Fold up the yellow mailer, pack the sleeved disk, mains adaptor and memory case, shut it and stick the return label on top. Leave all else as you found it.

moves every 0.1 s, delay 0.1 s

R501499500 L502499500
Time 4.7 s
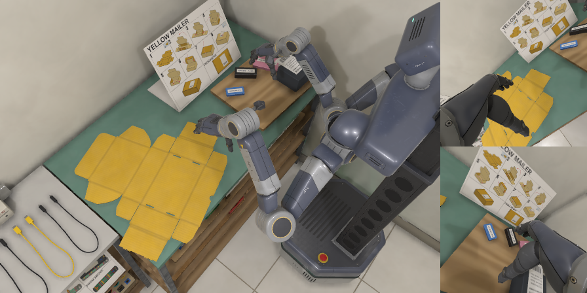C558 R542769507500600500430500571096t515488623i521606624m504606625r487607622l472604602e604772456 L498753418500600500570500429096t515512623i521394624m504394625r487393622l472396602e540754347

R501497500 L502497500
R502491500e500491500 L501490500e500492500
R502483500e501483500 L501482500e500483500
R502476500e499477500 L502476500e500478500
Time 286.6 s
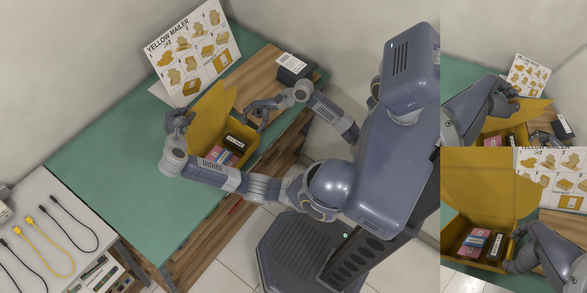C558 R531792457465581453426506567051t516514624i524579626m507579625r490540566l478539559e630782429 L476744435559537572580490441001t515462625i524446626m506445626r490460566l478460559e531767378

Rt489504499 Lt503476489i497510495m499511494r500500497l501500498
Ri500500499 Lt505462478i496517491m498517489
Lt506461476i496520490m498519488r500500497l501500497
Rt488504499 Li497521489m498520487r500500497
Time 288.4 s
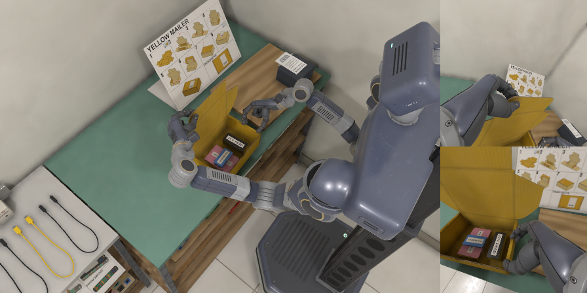C558 R531792457465581453426507567050t515514624i524579626m507579625r490540566l478539559e630782429 L480744433549537579578522441000t516458624i523446625m506448624r490457555l478458551e539772374

Rt488504499 L509501494515500519500i496522488m499517489
L510501493514500519500
L510502493514500519500t502462476m499515490
L509502494514500519500t502462477i496524488
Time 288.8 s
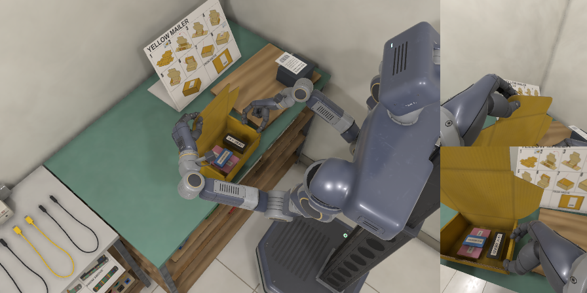C558 R531792457466581453426508567050t515514624i524579625m507579625r490540566l478539559e630782429 L483745430539532587567555450000t518458624i522444626m505450624r490457555l478458551e548777369

L509503494514501519500e511503496
L510504493515501519500t500463478i496526487m499513492e509502498
L511505494515501519500
L511507493514500520500t497463477m499510494
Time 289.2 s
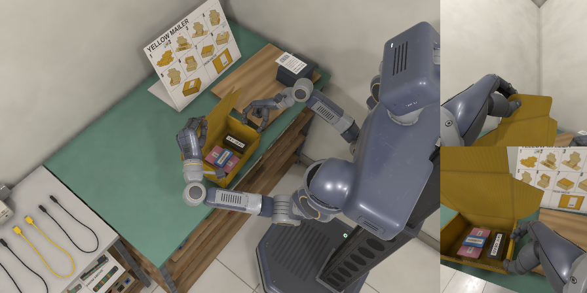C558 R531792457466581453426508567050t515514624i524579625m507579625r490540566l478539559e629782429 L487746427531522592548581465000t521458623i523443626m506453622r490457555l478458551e553779366

L511508493514500520500
L510510493515500519500t496464477i495528485m499509494
L510514493514501519500
L510516494513501519500t494466479i495530484m499508495
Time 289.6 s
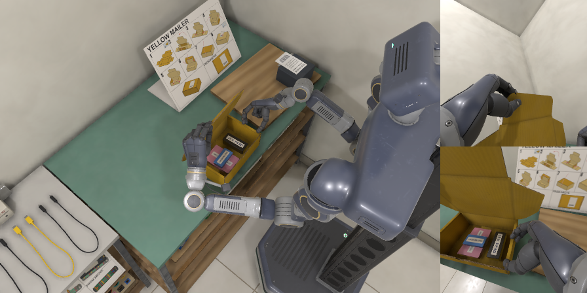C558 R531792457466581453426508567050t515515624i524579625m507579625r490540566l478539559e629782429 L491749424526509596522596485000t522456622i523441627m505453622r490457555l478458551e555780365

L509519494512500517500
L507522495510500515500t492467480i494531484
Rt488502499 L505524497507501512500
L503526499504501508500t491468480i494529485m497512493
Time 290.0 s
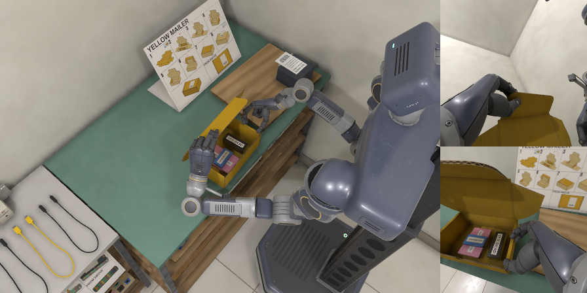C558 R531792457466581453426507567049t515516624i524579625m507579625r490540566l478539559e630782429 L495755421525498597497600503000t522455622i524442626m508449624r490457555l478458551e553779366

Rt488501499 L501522500502501504500i494527486m497514492
Lt493466479i494525487m497517491
Lm500520488
hold
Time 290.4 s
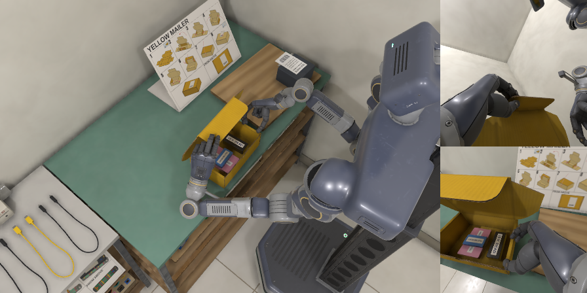C558 R531792457466581453426507567050t515515624i524579625m507579625r490540566l478539559e630782429 L496761420525495597491599508000t517457623i524445625m506445625r490457555l478458551e551778367

Lt495466479i494523488m498519489
Rt488501499
R500508500501500499500 L500504500t496481491i497512495m499510495
R500508500500499498500t489501499 L500506500498500499500t500499500i499500500m499500500
R499508500500499498500 L500508500497499498500t500501500i500498500m500499500
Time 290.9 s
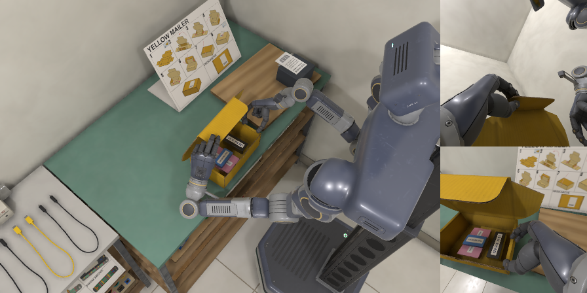C558 R531792457466581453426508567050t515514624i524579625m507579625r490540566l478539559e629782430 L496761420526495597492599508000t517457623i524446625m506445625r490457555l478458551e551778367

R499508500499499497500 L500509501497500498500t500502500i500497500m500499500
R500508500499499497500i500502501 L500510502497501497500t500504500i500498499m500499499
Ri499502501 L499512503496501496500t499509500i500494499m500496498r500501502l500501501
Rt492504499i499503501 L499514503495501495500t499517501i500485499m500487498r500502506l501503503
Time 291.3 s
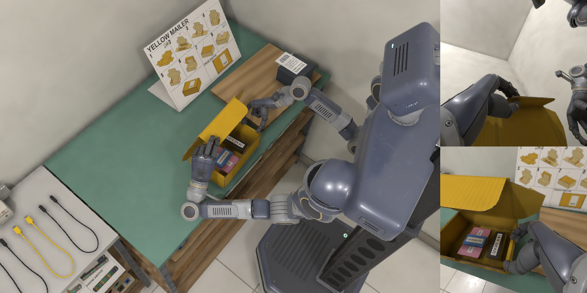C558 R530792458468581451426511567051t513513624i524577625m507579625r490540566l478539559e628782432 L496764420525496597494600506005t517460623i525441626m506439627r490457555l478458551e551779366

Rt499502500i498504501 L498515503494500494500t499520501i499479499m500483498r500501504l500501504
Rt500502500i498505501 L498515504494500494500i499481498m500487497r500503504l500501503
Rt502502501 L497514504494501494500t499508500i498488498m500494498r500502504l501501505
Rt503502501i497506501 L495513505494501493500t499504500i498495499m500502499
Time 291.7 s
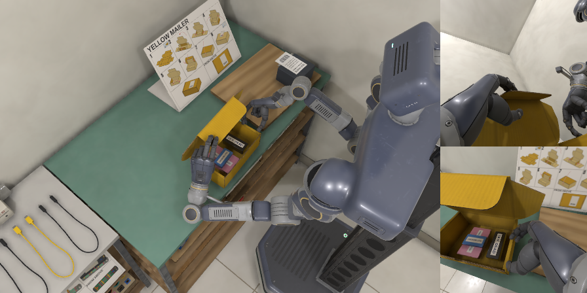C558 R530792458468581451426510566049t508514624i525577625m507579625r490540566l478539559e628783432 L495769421524500597502600500047t516479625i524419624m507415625r490459560l478460554e552779365

Rt504502501 L494512506495500493500i499501501m499507500l501500504
Rt506501501i497506501 L493512507495500494500t500501500i501507502m499512500r500500502
Rt507501500 L492511507494501494500i501508502m499514500
Rt507501500i496507500 L493509506495501494500m499517500r500499501
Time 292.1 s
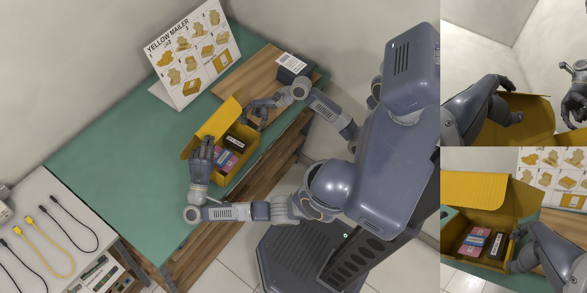C558 R530792458468581451425510566048t509515625i525577626m507579625r490540566l478539559e628782432 L493773423524503597510599494055t515483624i523417625m507410624r490461564l479461559e551779366

Rt506500500 L494506506495500495500i500503500m499516499r500499501
Ri496508500 L496504505m499513499
Rt504499500 L498502503498501498500m499510499
Rt504499500i496508500 L500501501
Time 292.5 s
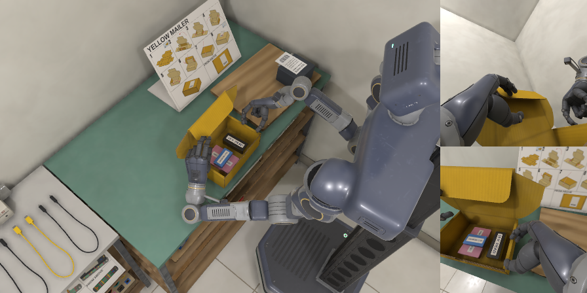C558 R530792458468581451425510566048t514516625i524578625m507579625r490540566l478539559e628783432 L490776424525507597516598489045t515483624i523423625m507424625r490460566l479461560e550778366

Rt501499500 L501501500
Rt498499500i497509501 L504500499499500500500m499504499
Ri497509501 L507497496500500501500m499502499
Ri497510501 L508494495m499501499
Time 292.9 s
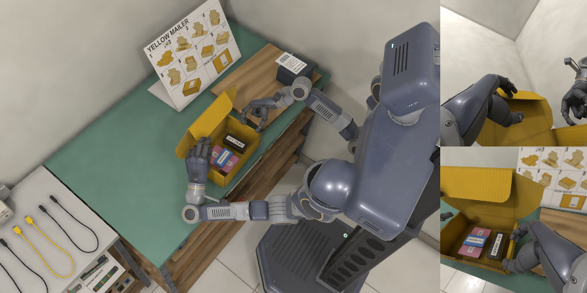C558 R530792457467581452425509566049t517515625i523577625m506579625r490540566l478539559e628782432 L491775424525507597516598489043t515483624i523423625m506428625r490460566l479461560e550779366

L508492495501500501500m500500499
Ri498510500 L507491496m500499500
Ri498511500 L505490497
L503490498m500499501
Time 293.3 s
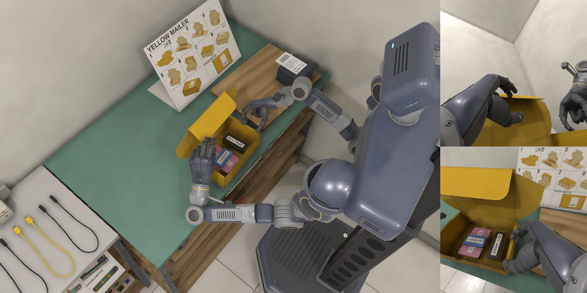C558 R530792457467581452425509566049t515514625i523578625m506579625r490540566l478539559e628782431 L494772422525506597514598490043t515483624i523423625m506426624r490460566l479461560e555780363

L502490499499501499500m500499500
Ri498511500 L501490500498500498500m500499500
L500489501498500498500m500499500
Ri498512501 L499489502498500497500
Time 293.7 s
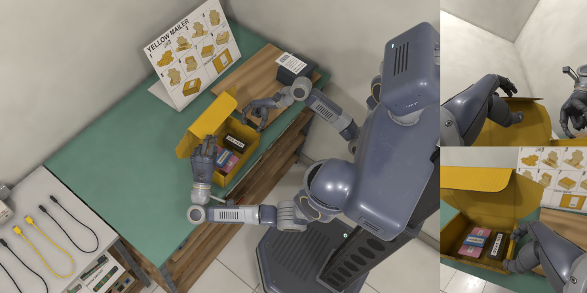C558 R530792457467581452425509566050t515514625i523578625m506579625r490540566l478539559e628782431 L495767421525507596516598488044t515483624i523423625m506424625r490460566l479461560e557781361

Ri498512501 L498489503498500496500m501499501
L497491503498500496500
L497493503498500497500
L496493491497500498500
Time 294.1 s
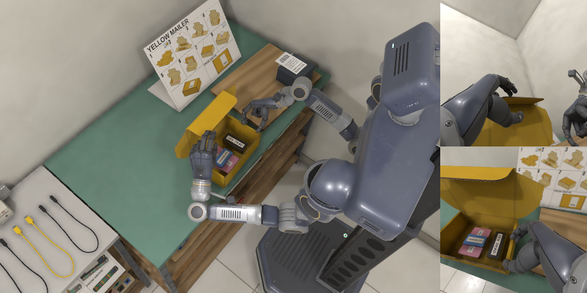C558 R530792457467581452425509566050t515514625i523578625m506579625r490540566l478539559e628782431 L495762421526509596520597485045t515483624i523423625m507422626r490460566l479461560e558781360

Ri498513500 L493492469497499498500
L490494455494498497500
L489498455489497495500
L486503459483495492500
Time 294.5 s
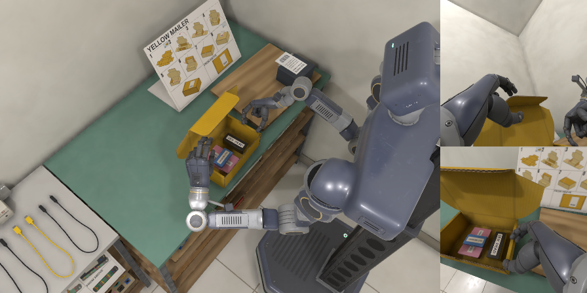C558 R530792457467581452425509566050t515514625i524578625m506579625r490540566l478539559e628783431 L492759410525514596524595480045t515483624i523423625m507423626r490460566l479461560e557781359

L483508463477494489500
Ri498514500 L481511469474493488500
L478511475474493488500
L474511486476495488500
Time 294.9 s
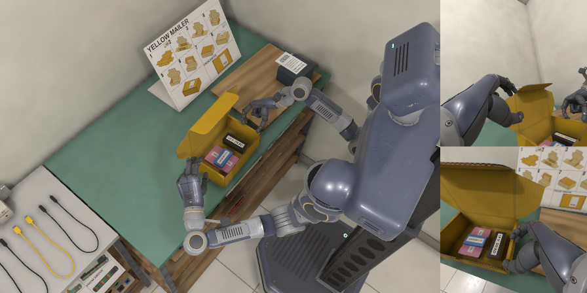C558 R530792457467581452425509566050t515514625i524579625m506579625r490540566l478539559e628782431 L485763393521540589540579455045t515483624i523423625m507423626r490460566l479461560e552781359

L468511501478497487500
L463511516481499487500
L459510528483501487500
L457510534484501487500
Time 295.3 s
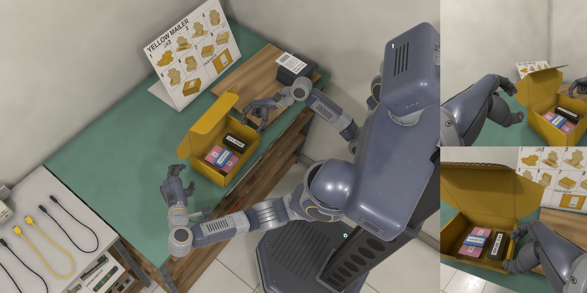C558 R530792457467581452425509566050t515514625i524579625m506579625r490540566l478539559e628782431 L471769392527563573556552435045t515483624i523423625m507423626r490460566l479461560e537776362

L457510536485501487500e459472513
Ri499515500 L458510537485501487500
L459509537485501487500
L472508538488501490500
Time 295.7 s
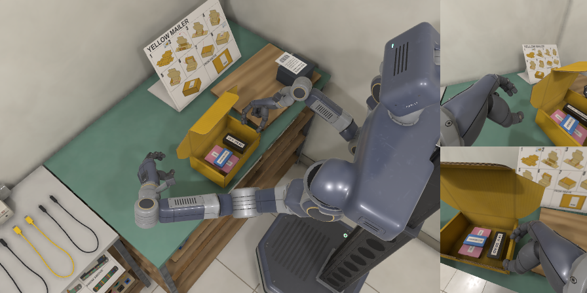C558 R530792457467581452425509566050t515514625i524579625m506579625r490540566l478539559e629782431 L454774406543570557561523424045t515483624i523423625m507423626r490460566l479461560e518763367

L493506541492500494500
L506504534496500497500
L506502518
Ri498515499
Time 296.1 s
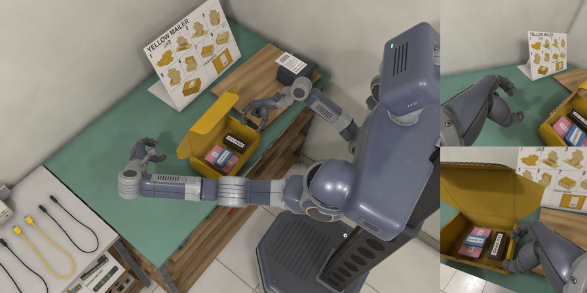C558 R530792457467581452425509566050t515514625i524579625m506579625r490540566l478539559e629782431 L448776421553571546562505422045t515483624i523423625m507423626r490460566l479461560e511754371

Ri497516499
hold
hold
hold
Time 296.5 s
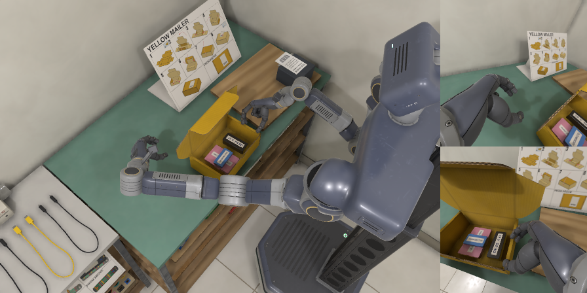C558 R530792457468581452425509566050t515514625i524579625m506579625r490540566l478539559e628782431 L448776422552571547562505422045t515483624i523423625m507423626r490460566l479461560e511755372

Ri497515500 L501500502
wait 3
Lt500501500i500498500
Lt500507501i500491502m499496500r500501505l500501501
L500500501t500517501i499485502m499486501r499499525l501503513
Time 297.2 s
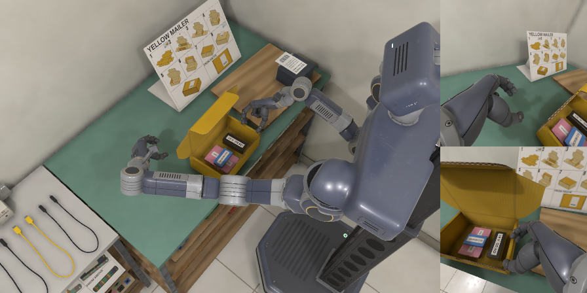C558 R530792457468581452425509566050t515514625i524579625m506579625r490540566l478539559e628782431 L449776422552571547562506422045t515483624i523423625m507423626r490460566l479461560e511755372

Ri497515501 Lt500524499i498477499m498477500r496473550l499491537
Lt500522498i498481497m498477499r497442548l493459546
Lm498485498r499442527l491438528
Lm499493499r501466506l494449505
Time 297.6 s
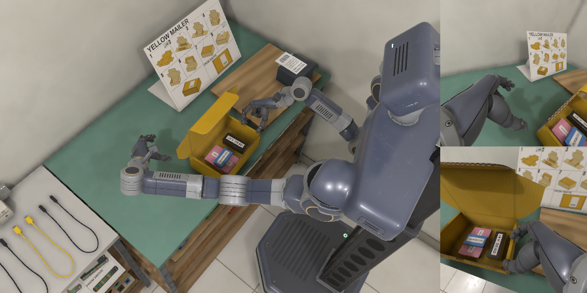C558 R530792457467581452425509566050t515514625i524579626m506579625r490540566l478539559e628782431 L449776422552571547562506422092t515506624i522399626m505401626r487435617l478451599e511755372

Lr501485498l499474494
Li500499500r500491498
Ri497516499 Ll501497499
Ll500498499
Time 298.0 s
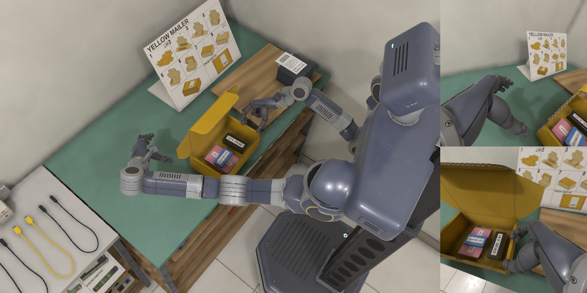C558 R530792457467581452425509566050t515514625i524579626m506579625r490540566l478539559e629782431 L448776422552571547562506422096t515512623i521394624m504394625r488396622l472399604e511755372

Lr500499500l500497499
hold
hold
Ri498516499
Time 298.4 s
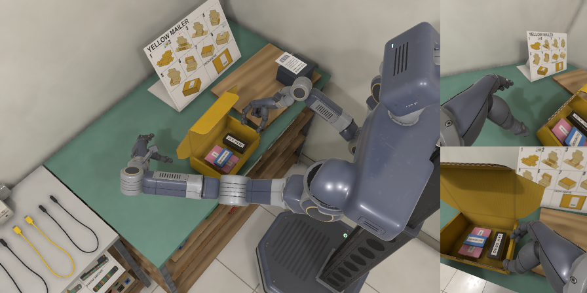C558 R530792457467581452425509566050t515514625i524579626m506579625r490540566l478539559e629782431 L448776422552571547562506422096t515512623i521395624m504394625r488393621l472396603e511755372

hold
hold
hold
Ri498515499
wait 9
Ri497515500
hold
hold
hold
R501508500500500497500i498514501 L510503511497500497500t500489502i500505501m500505500r500506500l500503502
R501508499500500498500m499501500 L519505519496500495500
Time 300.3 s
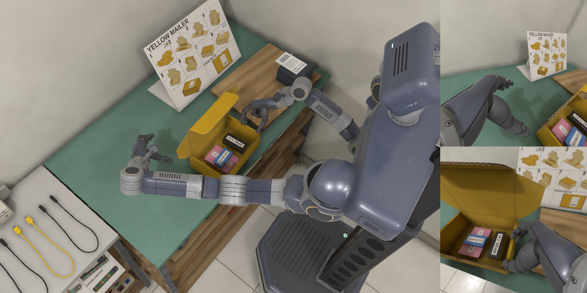C558 R530792457468581452425509566051t515514625i524580625m506579625r490540566l478539559e629782431 L448776422552571547562506422096t515512623i521395624m504394625r488393621l472396602e511755372

R501508499500500499500 L519503514t500491501i500504500m500505500r500506500
R501509499500500499500m500501500 L515499502501500501500t500495500i500499499m500505500r500506500l500503502
Rm501500500 L515497492504500505500t500496500m500505500r500506500l500504502
Rt499504499i499504499m501498499 L517496487507500507500t500495500i500496498m500505500r500506500
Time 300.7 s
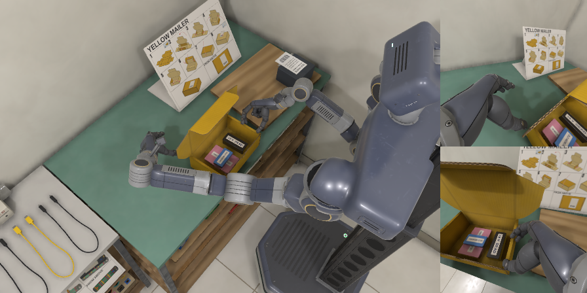C558 R531792457466581453425507566052t516514625i524582626m506580625r490540566l478539559e629782429 L456777427555571545562501422083t515501624i521405627m504400625r488401621l472399604e517759374

Rt499510499i499497499m500495499r500500498l501500499 L518498487507500506500t500495500i500496498m500505500r500506500
Rt500516498i499493499m500493499r500500497l501501497 L517500489506501504500t500496500i500496498m500505500r500506500l500502501
Ri499492499m500494499 L517502490506501502500t500496500i500491498m500505500r500506500
Rt498507499m500498500r500500497l501500497 L518503491505501500500t500497500m500505500r500506500l500502501
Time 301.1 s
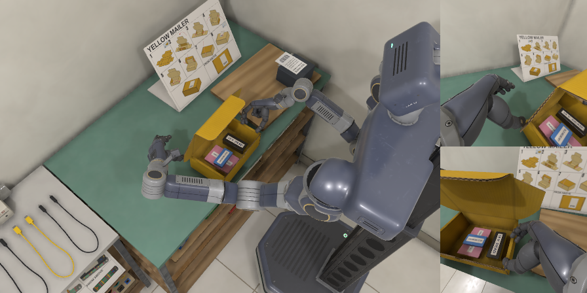C558 R530792457466581453425507566045t518519624i525582625m506576624r490540564l479539558e629782429 L463776422548571552562515423072t515492625i521405627m504407625r488409621l472402606e526767372

R501507497500500498500t497499500m500502501r500500497l500500498 L518503493504501499500t501497500m500505500r500505500l501503501
Rt496496500i498496500m500504501l500500498 L517503496503501497500t501497500m500505500r500505500l501503501
R502507497t496494501i498497501r500501498l500501498 L517503498503501496500t501498500m500505500r500505500l500503501
Rt496493501i498498500m500502500l500501499 L516503500503501495500t502498500m500505500r500505500l500507502
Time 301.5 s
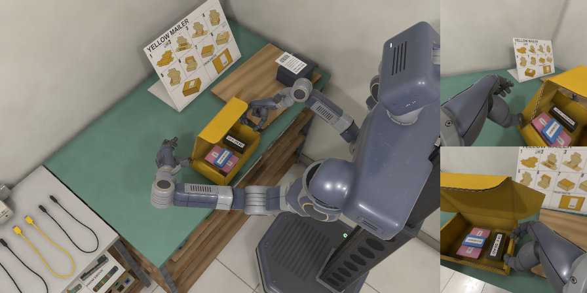C558 R530792458466582453426507566038t519525623i525579625m506575625r490540561l479540555e629782430 L470777418549567555561519423065t513485624i521398626m504413625r488416621l473406607e532771370

Rm500502500r500501500l500500501 L516503502502501495500t502498500m500505500r500505500l500510502
R502507497t497493501i499499500r500500502 L516502504502501495500t502499500m500505500r500505500l500508501
Rl500499502 L515502506502501495500t502499500m500505500r500505500l500505500
Rr500500502l501500502 L514501507502501494500t502499500m500505500r500505500l500504500
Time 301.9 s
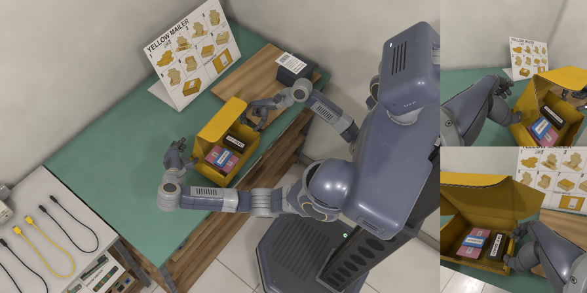C558 R530792458466582453426507566040t519524623i525579625m507578625r490541560l478540555e629782430 L476778419555561557561517423057t513480624i521398625m504419625r488422621l473416609e536773369

Rt496493501i498500500r500500502l501500502 L513501509501500494500t502499501m500505500r500504500l500504500
Rm500501500 L511501510501500494500m500505500r500504500l500504500
Rr500500502 L509500512501501494500t501499501m499500500r500504500l500504500
Rl500500501 L508499513500501495500t502497500r500504500l500504500
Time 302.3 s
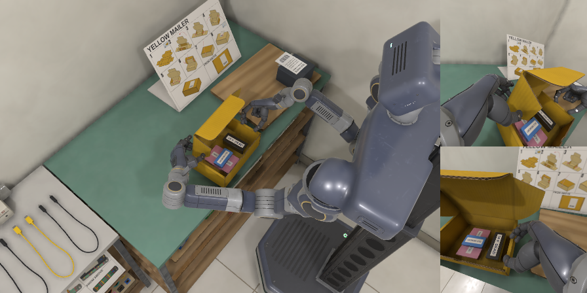C558 R530792458466582453426507566042t519522624i525579625m507578625r490541563l479540557e629782430 L481779422560555558562513423053t513479624i521398625m504424625r488428621l472421609e539775369

L507499513500500496500t502500500m500499500r500499500l500504500
L506499513499499497500t502494499i500502501m501503500r500487500l500490500
L504499512499497497500
L501498511499497497500
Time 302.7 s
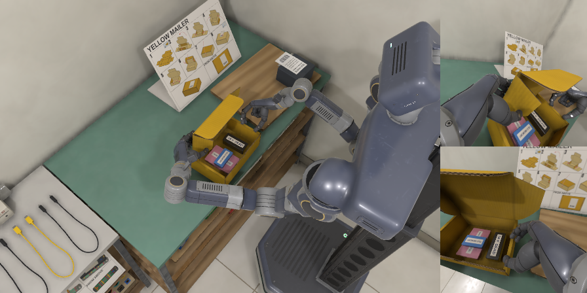C558 R530792457466582453425507566043t519521624i525579625m507579625r490541564l479540558e629782430 L484778428564551557562509422052t514478624i521398626m504424625r488425622l472423610e540775370

L500499510499497497500t502496499i500502500m500503499r500498500l500499499
L499499509500497498500t502496499r500501500l500501500
L499499507500497498500
L498499506499497498500m500501500l500501500
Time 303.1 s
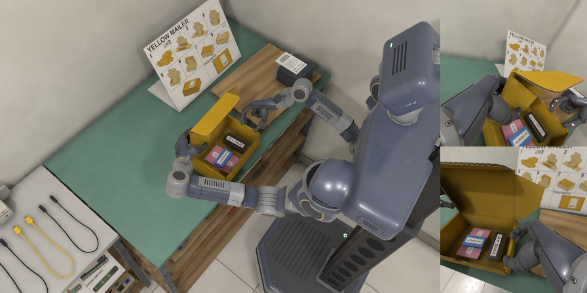C558 R530792457466582453425507566043t519521624i525579625m507579625r490541564l479540558e629782430 L484778432564549560566505425043t514473623i521402626m504428625r488417622l472415609e541775371

L498500505499497498500t501497500i500501501r500501500
L498500504500497498500t501496500m500501500
Lt501495499i500503501m500501500r500501500e502499504
Lt501495499m500502500r500501500
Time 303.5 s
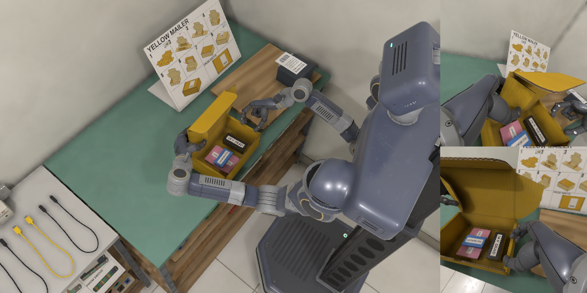C558 R530792457466582453425507566043t519521624i525579625m507579625r490541564l479540558e629782430 L483778434563548562569502428041t515471623i521402627m504429625r488418622l472416609e542774372

L501499501t501494499i500503501r500502500
R501500500500500500500 Lt501494499i500503500m500502500l500501500
Lt501493498i500503500r500502500
Rt497496500 Lt501493498i500502499m500503499
